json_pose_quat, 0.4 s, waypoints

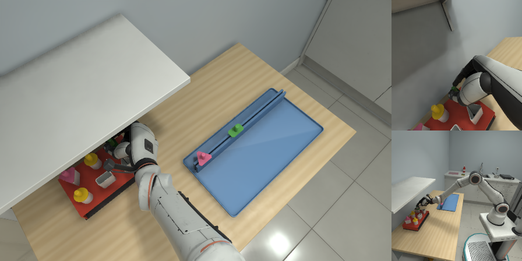R 877 -247 129, 79 22 -57, 27 -96 1, 9, tips 24 42 177, 24 81 178, 9 63 92, -14 59 82, -31 59 75. Base. Camera 464 -121 839, 26 -37 -89, -84 -55 -2
{"arm": {"position": [0.877, -0.247, 0.129], "rotation": [0.058, -0.877, -0.126, -0.459], "gripper": 0.009, "thumb": [0.024, 0.042, 0.177], "index": [0.024, 0.081, 0.178], "middle": [0.009, 0.063, 0.092], "ring": [-0.014, 0.059, 0.082], "little": [-0.031, 0.059, 0.075]}, "base": [0.000, 0.000, 0.000]}

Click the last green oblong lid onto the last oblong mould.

{"arm": {"position": [0.810, -0.284, 0.152], "rotation": [0.083, -0.859, -0.158, -0.480], "gripper": 0.027, "thumb": [0.022, 0.032, 0.177], "index": [0.022, 0.099, 0.178], "middle": [0.009, 0.060, 0.101], "ring": [-0.014, 0.057, 0.091], "little": [-0.031, 0.057, 0.080]}}
